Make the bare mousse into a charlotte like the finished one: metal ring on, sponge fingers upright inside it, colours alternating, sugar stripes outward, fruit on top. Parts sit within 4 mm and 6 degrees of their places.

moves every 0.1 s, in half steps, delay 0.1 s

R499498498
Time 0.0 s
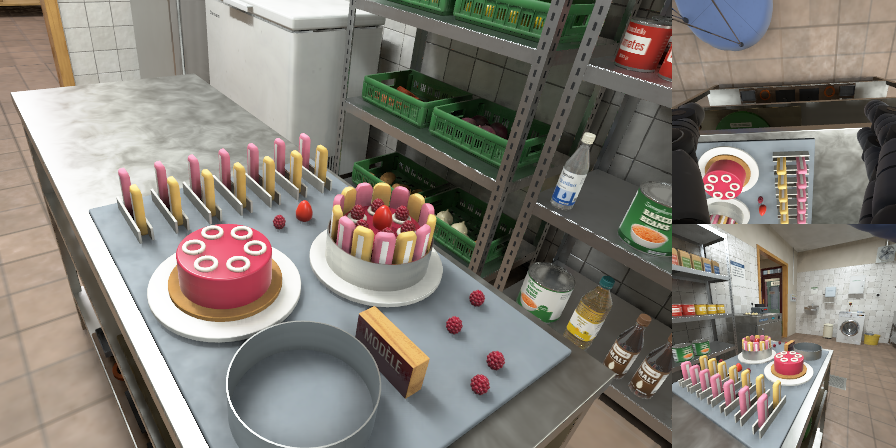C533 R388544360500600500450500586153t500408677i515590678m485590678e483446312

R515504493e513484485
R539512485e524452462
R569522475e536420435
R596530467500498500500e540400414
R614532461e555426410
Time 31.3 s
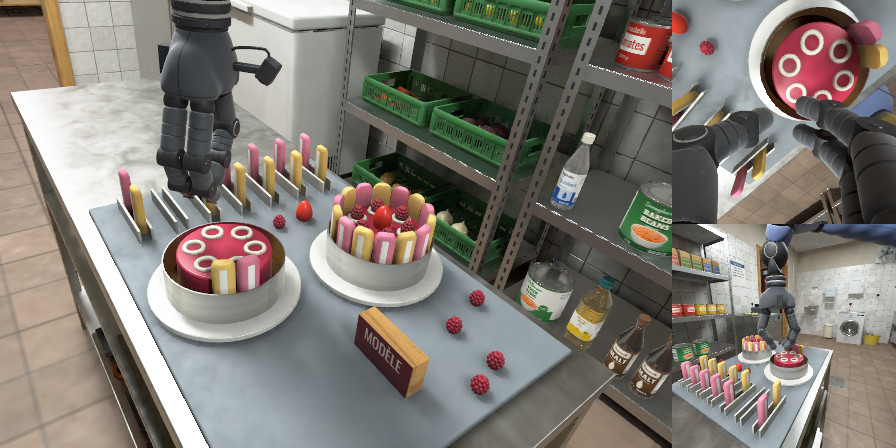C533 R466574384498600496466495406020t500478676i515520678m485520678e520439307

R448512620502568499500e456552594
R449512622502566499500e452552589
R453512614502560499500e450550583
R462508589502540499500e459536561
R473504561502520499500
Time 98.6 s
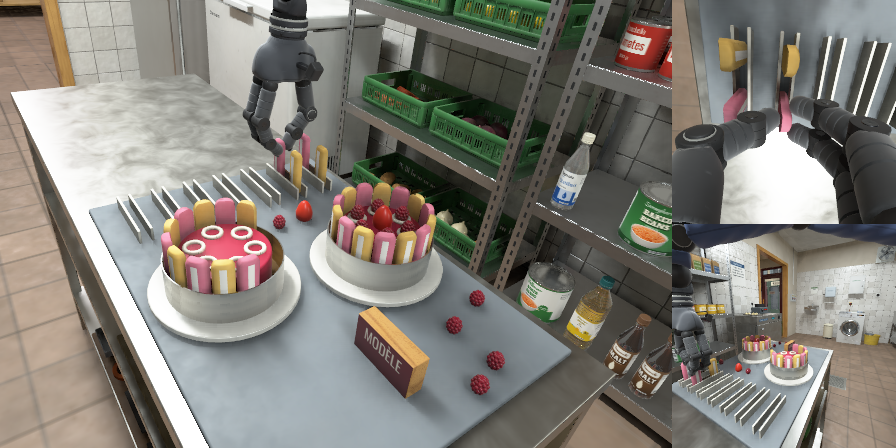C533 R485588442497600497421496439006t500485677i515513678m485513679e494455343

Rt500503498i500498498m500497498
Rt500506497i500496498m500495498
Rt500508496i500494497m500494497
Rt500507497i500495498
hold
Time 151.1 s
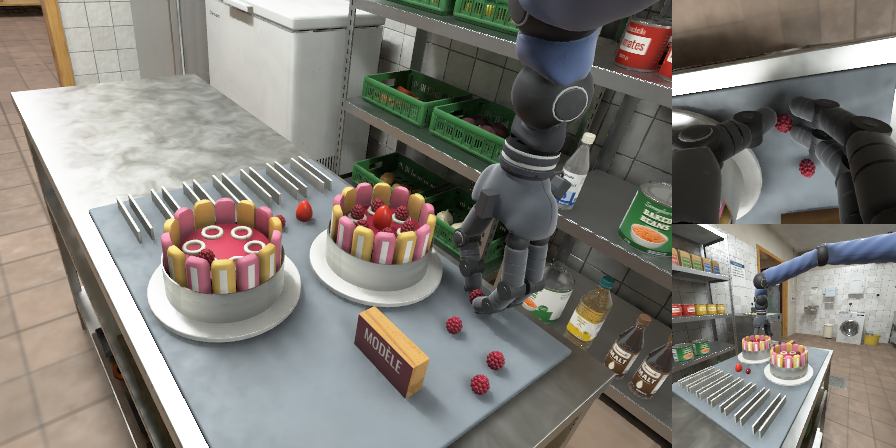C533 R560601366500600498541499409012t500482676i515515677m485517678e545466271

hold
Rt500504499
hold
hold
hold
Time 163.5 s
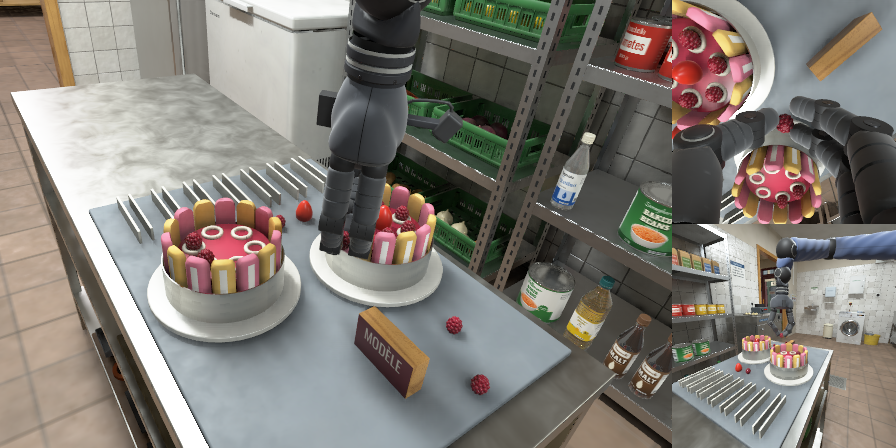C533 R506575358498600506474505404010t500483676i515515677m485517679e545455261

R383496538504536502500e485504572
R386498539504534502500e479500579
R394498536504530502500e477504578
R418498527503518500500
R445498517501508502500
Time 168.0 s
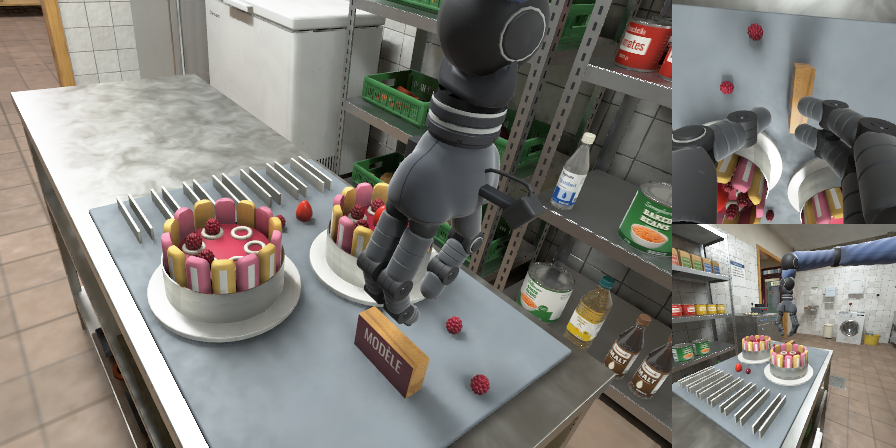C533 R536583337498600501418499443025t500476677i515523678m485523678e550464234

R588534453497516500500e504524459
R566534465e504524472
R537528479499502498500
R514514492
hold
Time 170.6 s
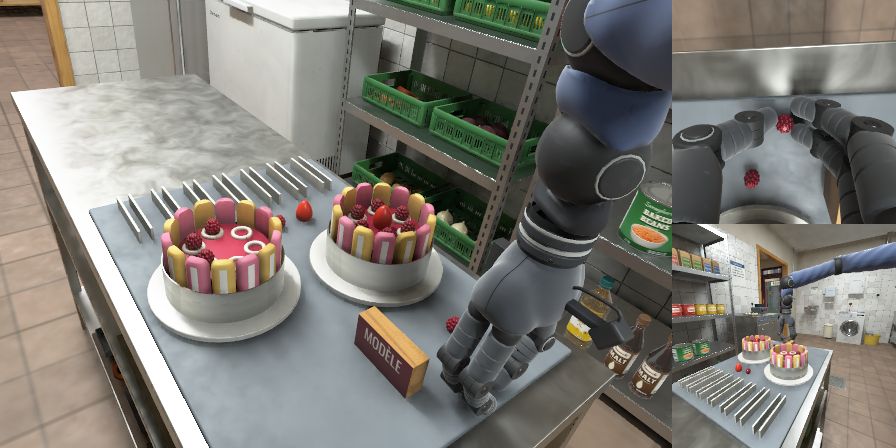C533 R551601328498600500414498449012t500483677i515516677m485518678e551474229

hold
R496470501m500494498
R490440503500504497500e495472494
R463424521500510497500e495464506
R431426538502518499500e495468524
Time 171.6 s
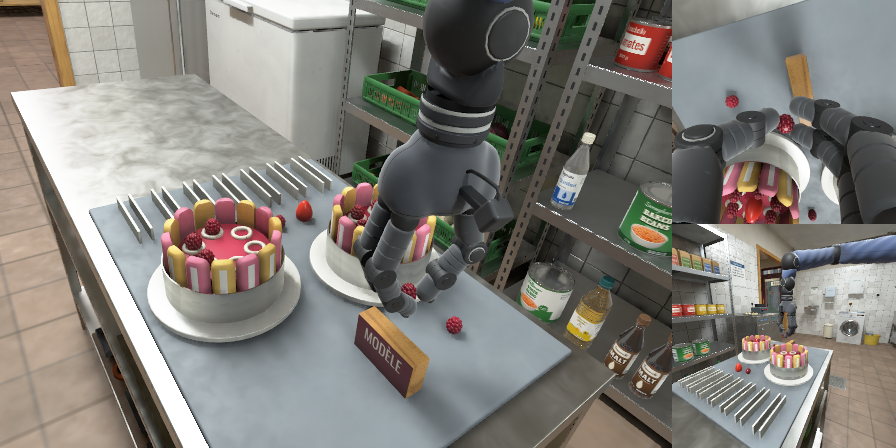C533 R524580345503600503404503474010t500484676i515515677m485518678e548457247

R392470560503528498500
R389478559502528499500e479488599
R387486563502526499500e472488609
R390490564502526496500e470492609
R395496557502524496500e466494604
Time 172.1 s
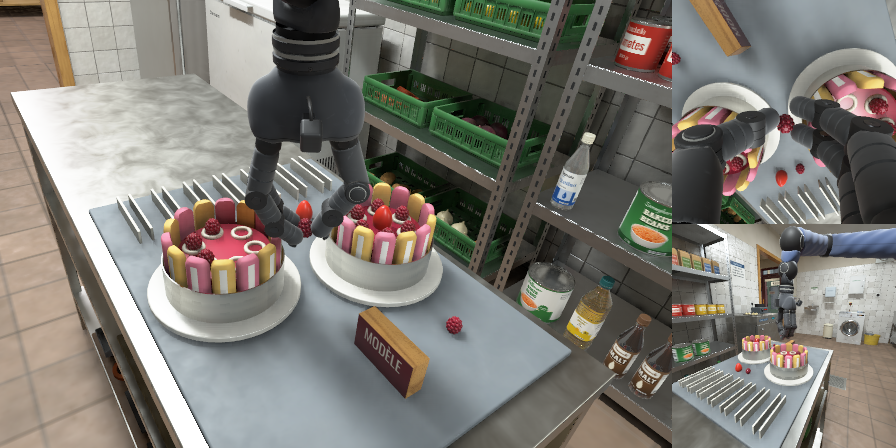C533 R494574362507600505400507500010t500484676i515515677m485518678e540453277

R420498543502514499500e463480581
R446498528e466468554
R474496512501502502500e481478522
R491496502
R497498500
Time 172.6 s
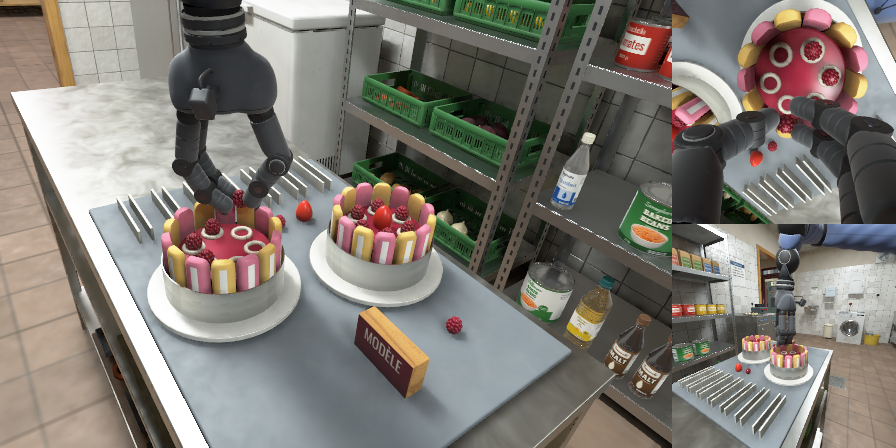C533 R479574371509599505401509510010t500484676i515515677m485518678e533446290

hold
hold
hold
R499518498500502500500
R499538498500504500500
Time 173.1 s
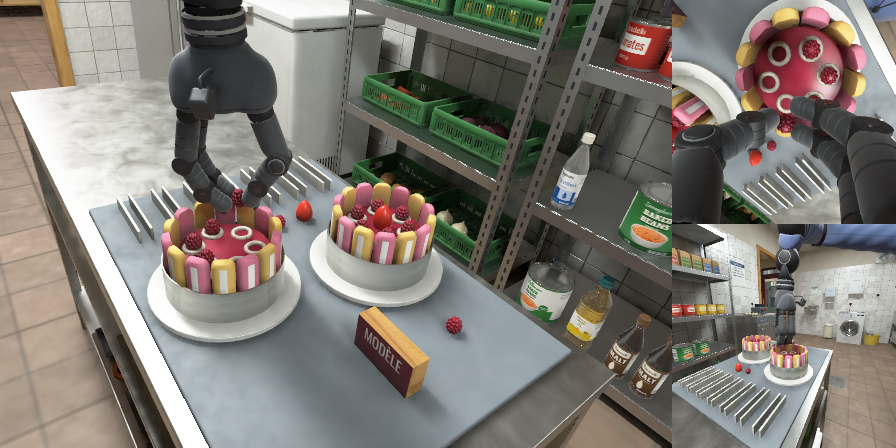C533 R478575371508600505401508510010t500484676i515515677m485518678e533448290

R500542500
R498532501
R496522501
R497514500
R497508500
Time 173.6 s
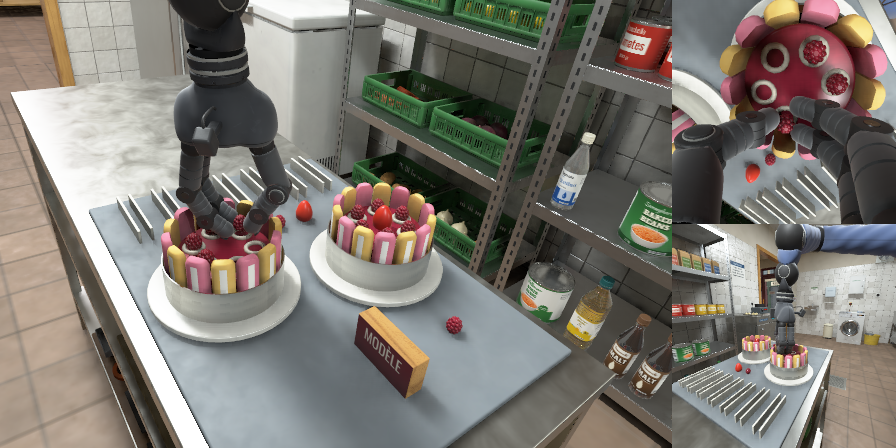C533 R479584371508600505401508512010t500484676i515515677m485518678e534455293

hold
hold
Rt500502499m500495499
Rt500501500m500498500
Rt500499500i500501500m500501500
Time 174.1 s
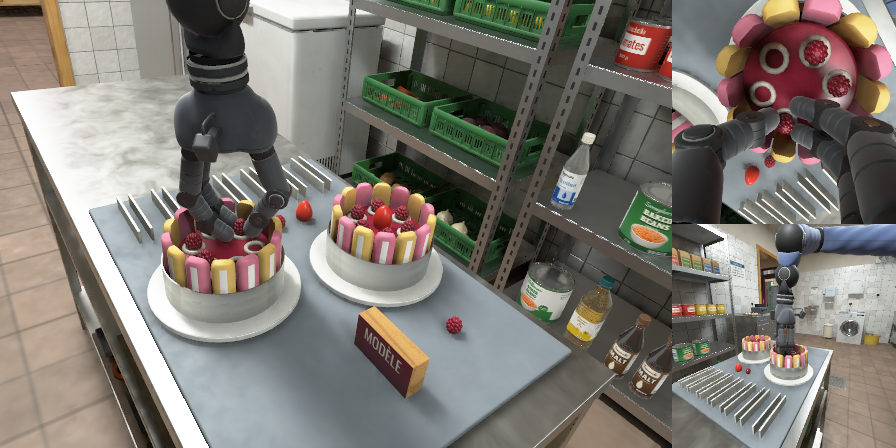C533 R479585371508600505401508512010t500484676i515515677m485518678e534455293

R497498500499502498500t500498500i500503500m500502500
Rt500497500m500503500
hold
Rm500502500
R497498500
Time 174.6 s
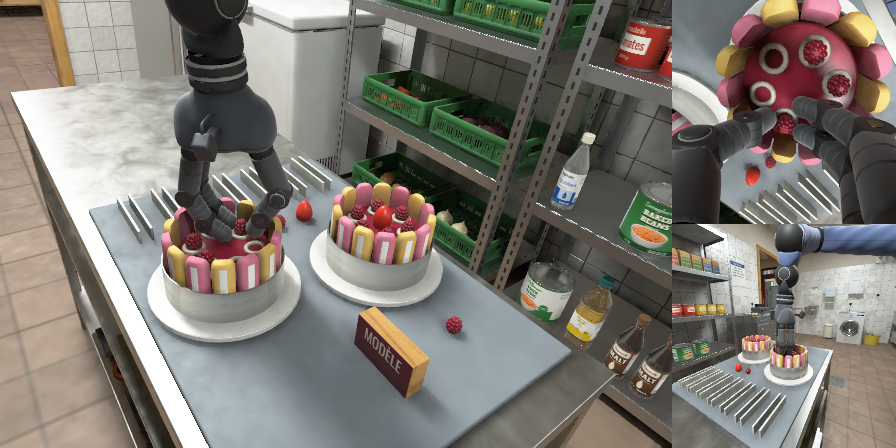C533 R479585371509600504401508512016t500480677i515517677m485521678e534455293

hold
R497494500
R497486500t500498500i500502501m500503500e499490496
R497464500t500497500i500503501m500502500e497476490
R497446502500496500500i500503501m500500499e498466481
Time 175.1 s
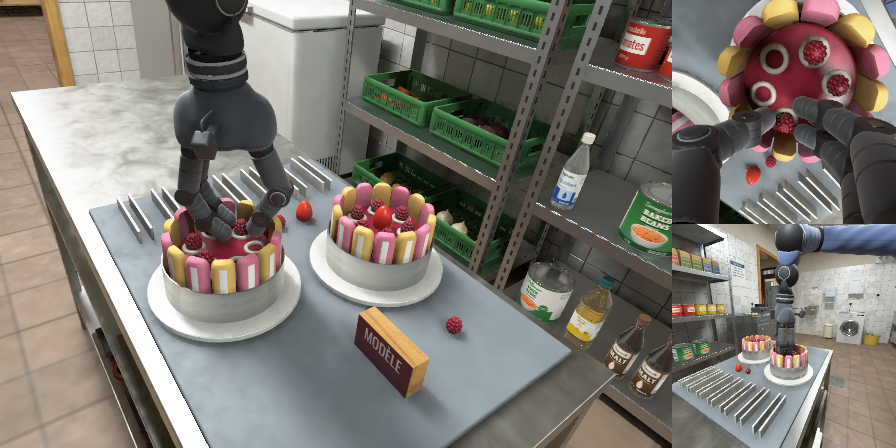C533 R479583371509600504401508512019t500479677i515518677m485523678e533451293

R502438519501476502500t500498500i500503501m500499500
R507442535498456504500t500498500i500503500m500501500e490462490
R512470552495440504500m500501500e480464510
R511498564495426504500i500502500e479484529
R513510570495420504500e481500537
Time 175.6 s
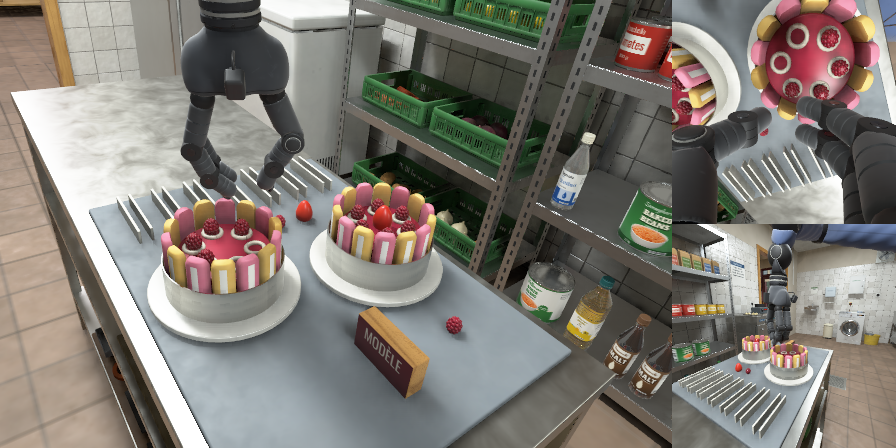C533 R481571380504600505403506474025t500476677i515522678m485523678e529442294

R515512569495420504500e478504544
R511522564497420502500e474508552
R510532560497418500500e469508559
R509546548496420498500e466514561
R505556536496426498500e470518556
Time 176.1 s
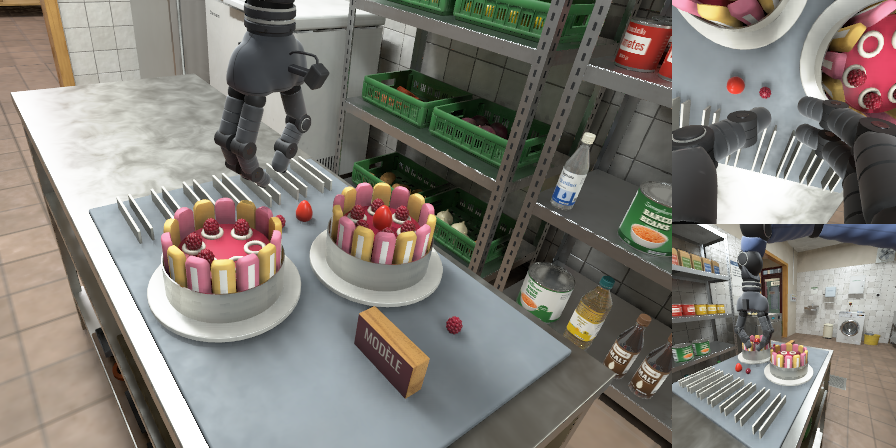C533 R485578398500600500450500414025t500476677i515523678m485523678e520443309

R501556522499448498500
R499548508502476499500
R499530498
hold
hold
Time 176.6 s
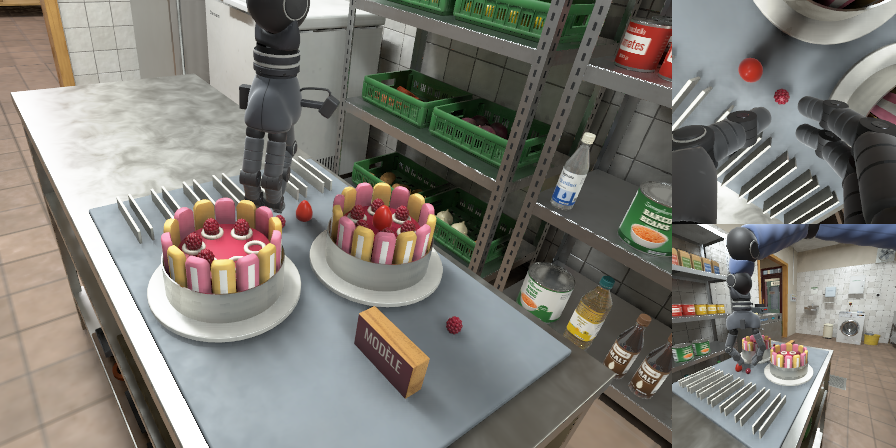C533 R486591402500600498480498402025t500476677i515523678m485523678e518448315

R496496501
hold
hold
R500514503
R501530504
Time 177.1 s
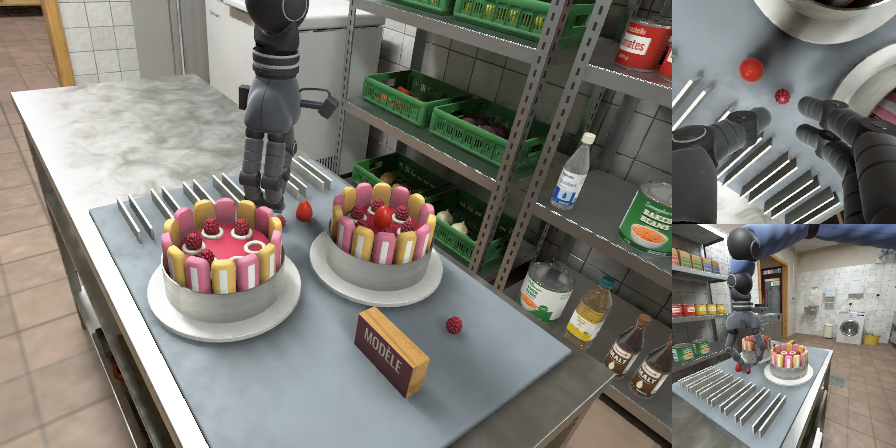C533 R486591402500600499480499402025t500476677i515523678m485523678e518449316

R500536503
R498532501
R497524500
R497516500
hold
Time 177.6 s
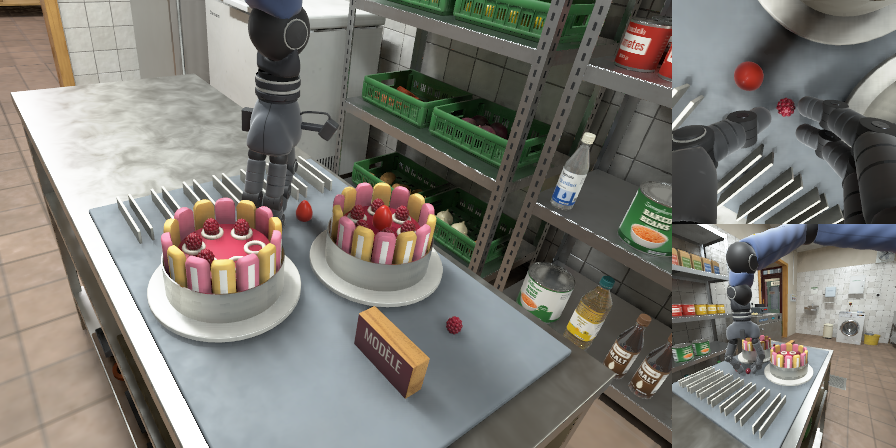C533 R487600403500600499480499402025t500476677i515523678m485523678e519455318

R497500500
R497498500t500505500i500496500m500496500
Rt500506500i500495500m500490500
Rt500506500i500495500m500495500
Rt500506500i500495500m500495500
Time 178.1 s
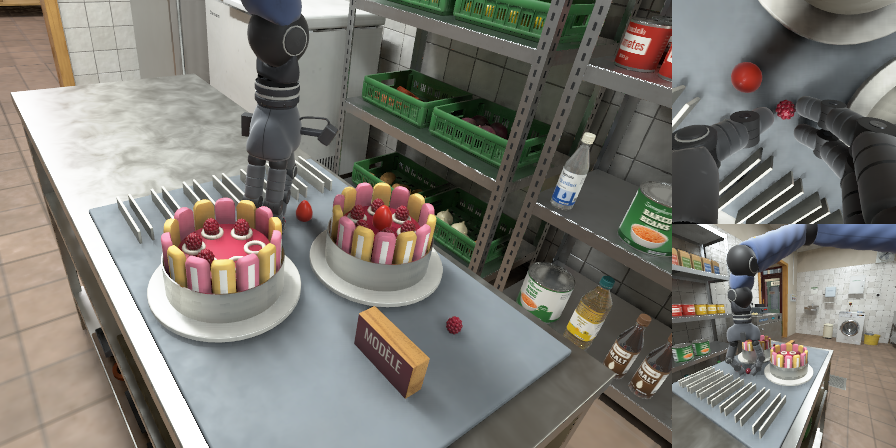C533 R487601403500600499480499402016t500480677i515519678m485518678e519455318

Ri500495500m500497500
Rt500502499i500498499m500498499
Rt500504498i500496498m500497499
hold
Rt500505498i500495498m500497499
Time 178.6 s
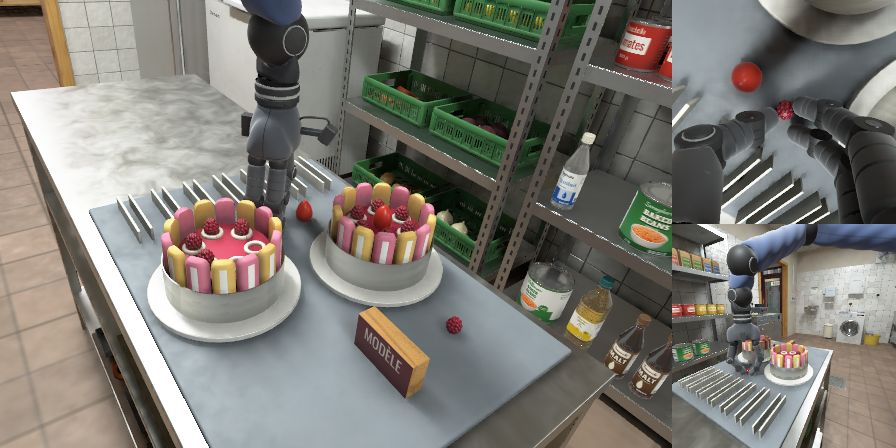C533 R487601403500600499480499402010t500483677i515518678m485514677e519455318

hold
hold
R497468500e493478498
R498436497
R494406482502500499500
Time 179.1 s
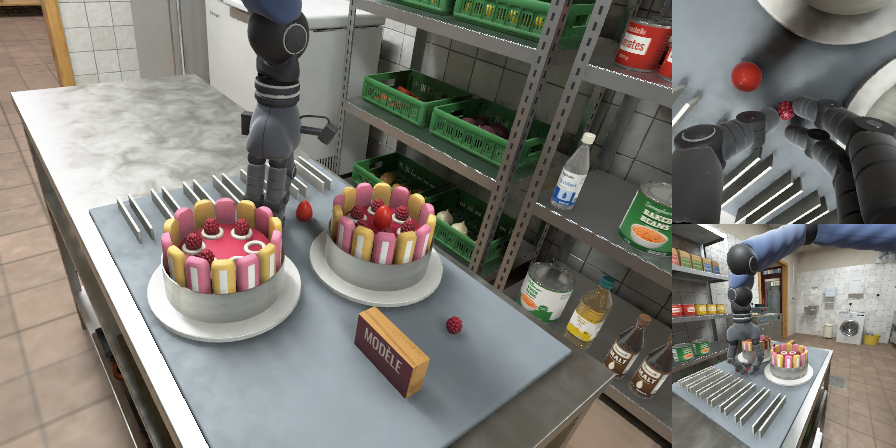C533 R487596403500600499480499402008t500484676i515518678m485511677e518449316

R493396460502502496500
R491410432505502494500
R487434404506502495500e527446414
R486464385506504495500e532464413
R486488382505504494500e534480419
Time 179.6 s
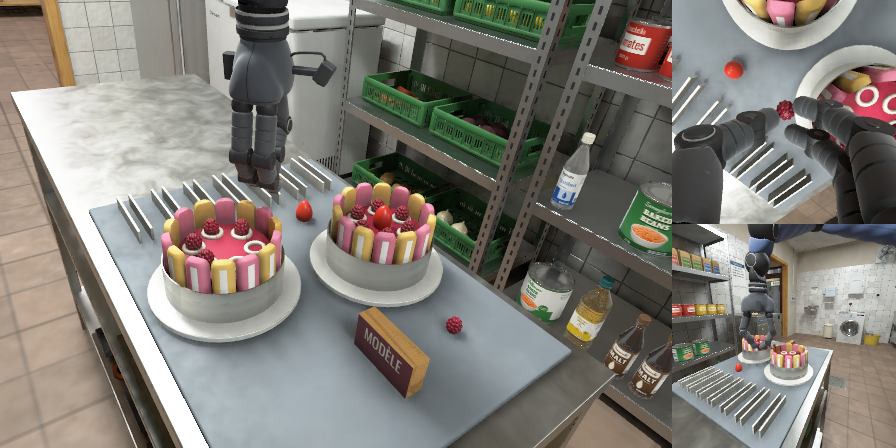C533 R485574385505600505478505403008t500484676i515518678m485511676e524433295

R487500404e525492441
R489500436502500499500
R493500470
R496498491497500500500
hold
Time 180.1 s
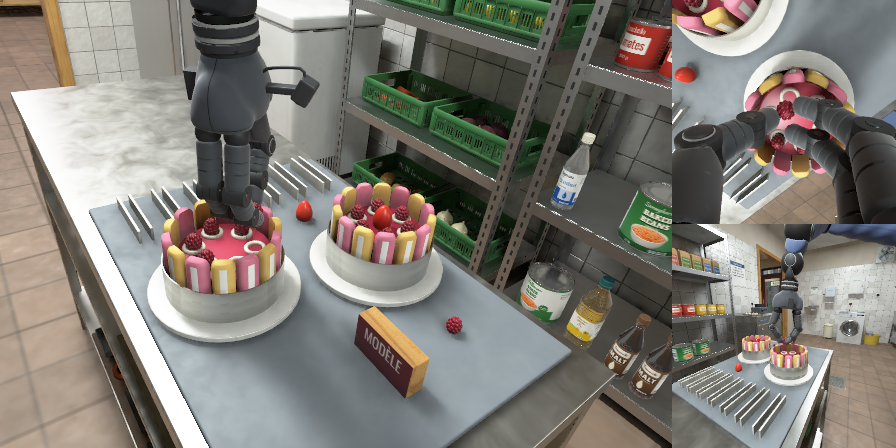C533 R482574366508599508477509403008t500484676i515518678m485511676e528431285

hold
R498518497500498500500
R498538497500496500500
R499542498500496500500
R497534500
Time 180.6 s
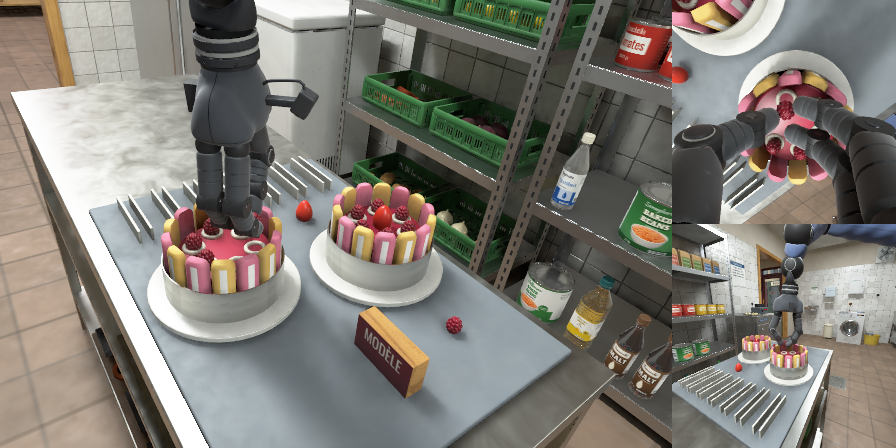C533 R482580366507600507479508403008t500484676i515518678m485511676e529436287

R496524498
R496514498e502510506
R496506501
hold
hold
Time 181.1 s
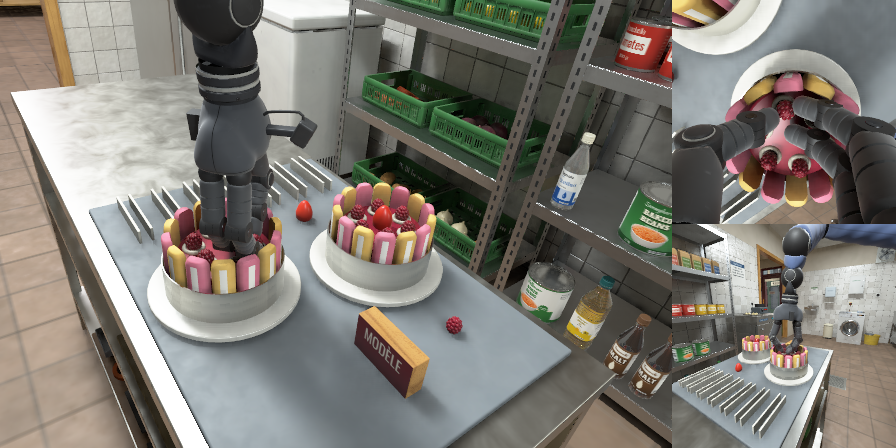C533 R482585366507599507479508403008t500484676i515518678m485511676e530438289

hold
Rt500503499
Rt500501500i500499500
Rt500499500i500501500m500501500
Rt500498500i500502500m500503500
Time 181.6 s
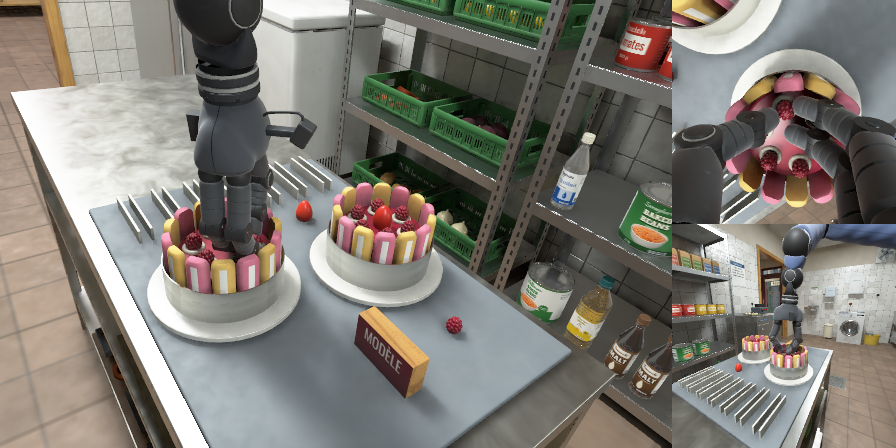C533 R482585366507599507479508403009t500484677i515518678m485511676e530438289

Rt500497500i500503500m500504500
Rt500497500i500503500
Ri500502500m500502500
hold
R497496500
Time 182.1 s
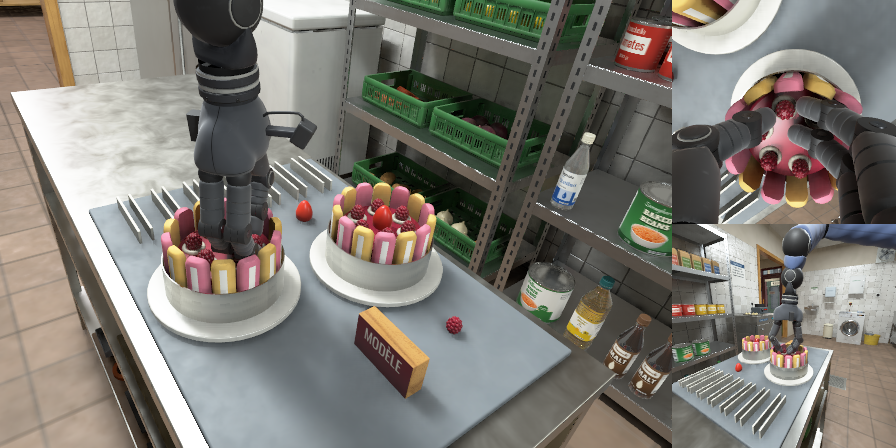C533 R482585366507599507479508403016t500480677i515521678m485515676e530438289

R497492500
R497484500t500497500i500501500m500504501
R497464500m500505501
R503446500500504500500m500505501
R528438494498522501500
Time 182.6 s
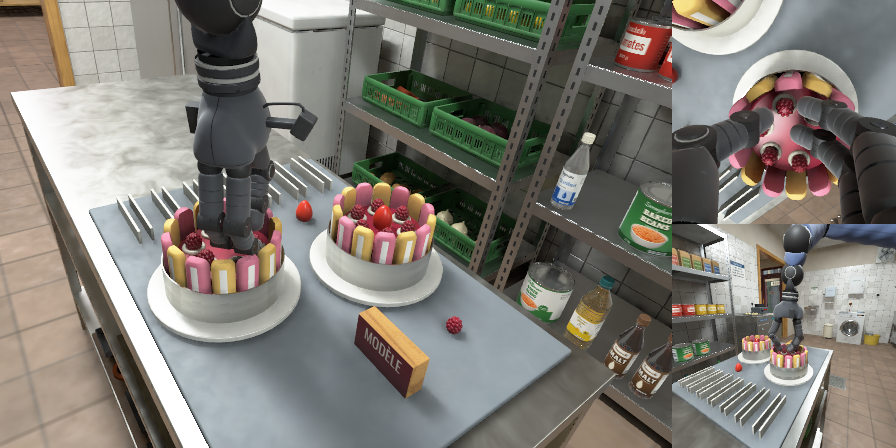C533 R482580365507599507479509403021t500477677i515522678m485519677e529434286

R560442487497542502500t500499500i500501500m500503501e509476446
R584468481497562502500t500499500e519496443
R597494479498578504500t500499500e527522449
R604506478496586505500m500501500e533534447
R604506478498586504500e533536447
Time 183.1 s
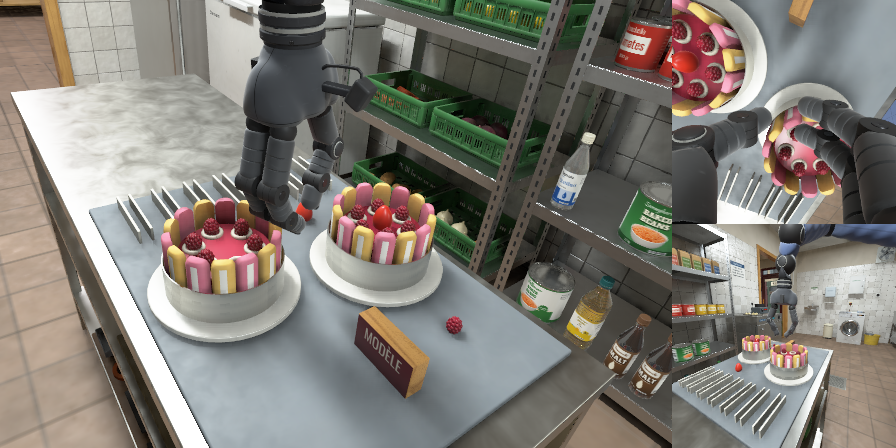C533 R503571361506600502431505428024t500476677i515523678m485522678e535434270

R603506477500586503500e532538446
R600506476501584504500e529538445
R597518476501584504500e528546451
R594532479502584503500e529556458
R584552481503582500500e527562467
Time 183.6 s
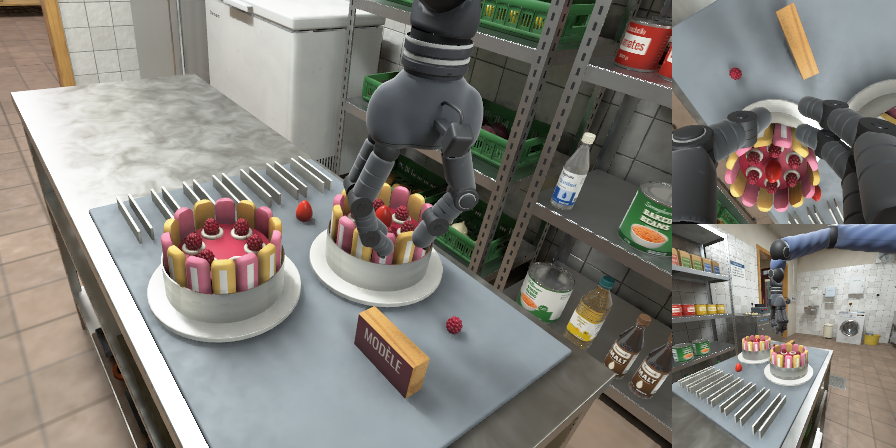C533 R532575354500600499400500503025t500476677i515523678m485523678e543446255

R571564484503576500500
R547560489503550500500
R524544495502522499500
R508522497
R498504501
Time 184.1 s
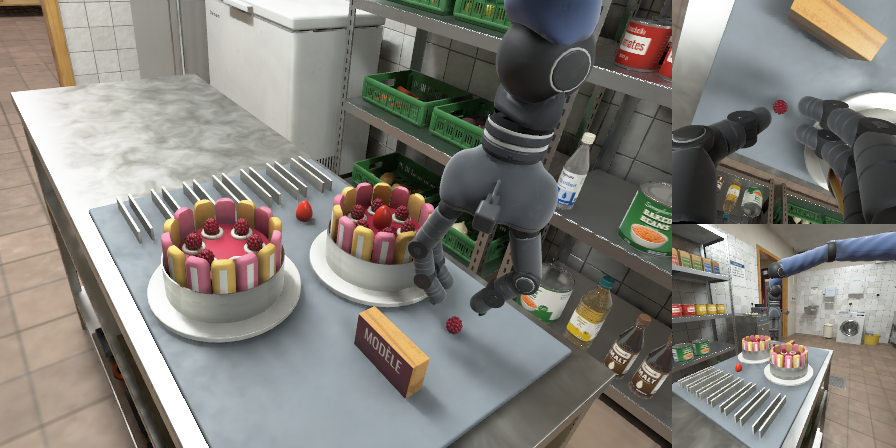C533 R547591350498600501413498549025t500476677i515523678m485523678e547458251

R496498501502500499500
hold
R497500500
R497514500
R497528500
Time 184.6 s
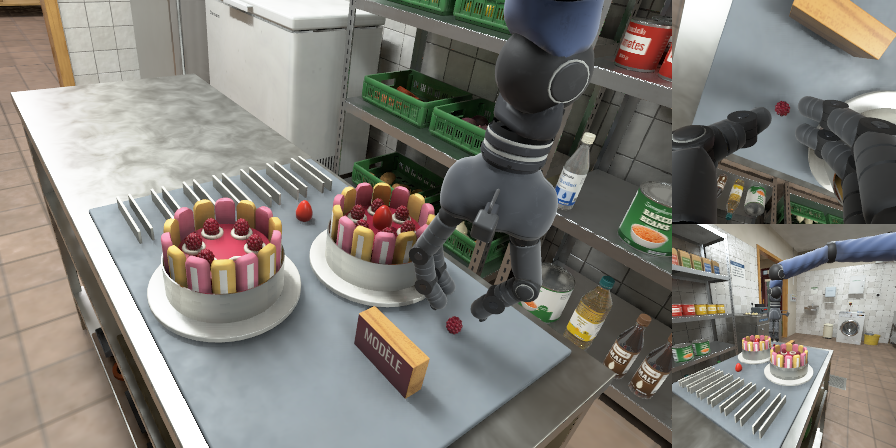C533 R547591350499600502413498549025t500476677i515523678m485523678e548459251

R497534500e503518510
R497530500e503518510
R497522500
R496516498
hold
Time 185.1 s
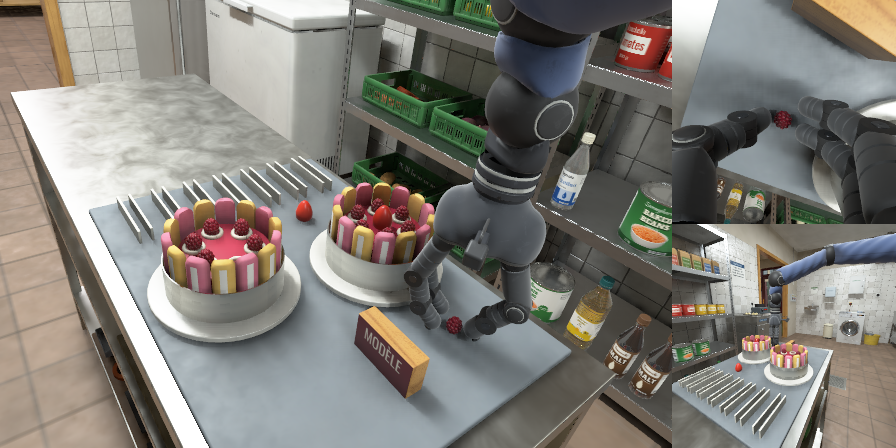C533 R547600350498600501413498549025t500476677i515523678m485523678e548463253

hold
R498496501
Rt500505500i500495500m500495500
hold
Rt500505500i500495500m500495500
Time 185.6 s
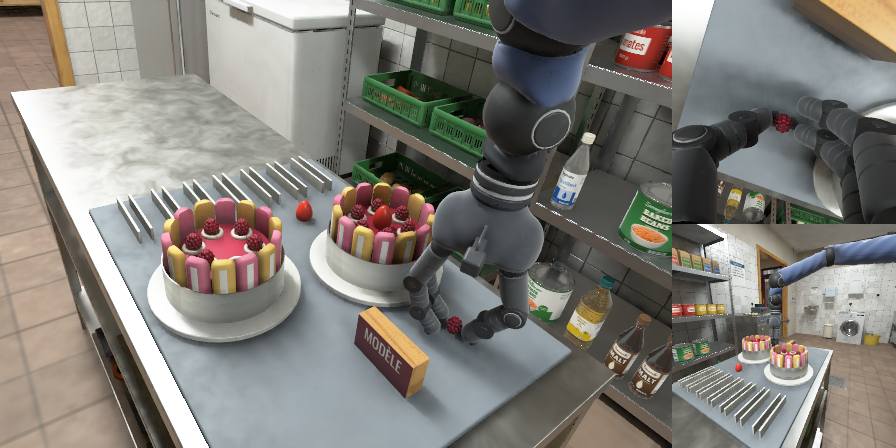C533 R547601350499600502413498549018t500479677i515520678m485520678e548464253

Rt500505500i500495500m500495500
Rt500502500i500499500m500498500
Rt500503499i500499499m500498499
Rt500504498i500498499m500496498
hold
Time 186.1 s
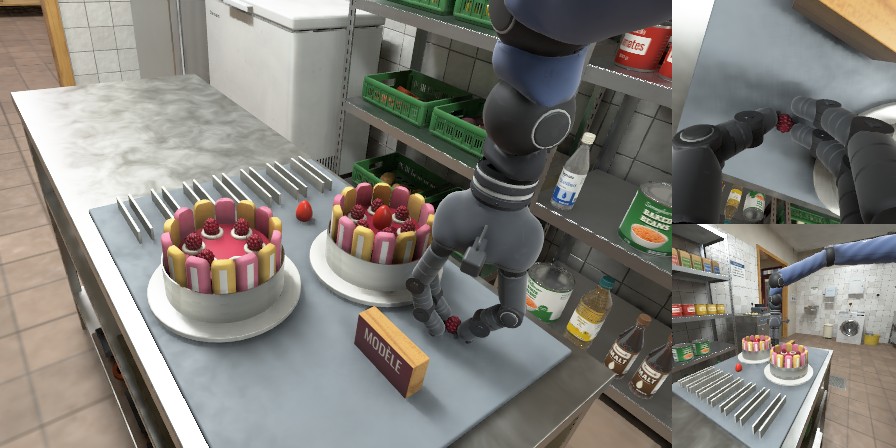C533 R547601350499600502413498549012t500482677i515516677m485518678e548464253

Rt500505498i500497499m500494498
Rt500504499
hold
hold
R494470499500502500500
